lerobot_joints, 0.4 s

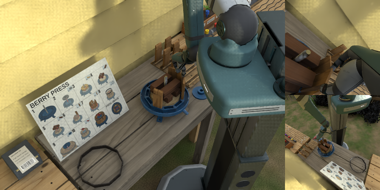R joints 79 72 133 -63 -16, 131 -333 187, -15 -8 -98, 40 -92 2, 26, tips 15 17 124, 15 72 126, 6 45 64. Torso joints 986. Base. Camera 401 710 1153, -6 -68 -73, -100 9 -1
{"j1.pos": 78.9, "j2.pos": 71.8, "j3.pos": 132.6, "j4.pos": -63.5, "j5.pos": -15.9, "grip.pos": 28, "thumb_x.pos": 14.9, "thumb_y.pos": 17.2, "thumb_z.pos": 124.3, "index_x.pos": 14.8, "index_y.pos": 72.3, "index_z.pos": 125.6, "middle_x.pos": 6.5, "middle_y.pos": 44.9, "middle_z.pos": 63.6, "t1.pos": 985.7, "forward.pos": 0.0, "left.pos": 0.0, "turn_left.pos": 0.0}

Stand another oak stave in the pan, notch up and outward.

{"j1.pos": 79.4, "j2.pos": 72.2, "j3.pos": 132.4, "j4.pos": -63.8, "j5.pos": -16.4, "grip.pos": 11, "thumb_x.pos": 15.1, "thumb_y.pos": 26.8, "thumb_z.pos": 122.8, "index_x.pos": 15.9, "index_y.pos": 62.1, "index_z.pos": 123.8, "middle_x.pos": 6.5, "middle_y.pos": 44.4, "middle_z.pos": 63.8, "t1.pos": 985.6, "forward.pos": -0.2, "left.pos": 0.0, "turn_left.pos": 0.0}
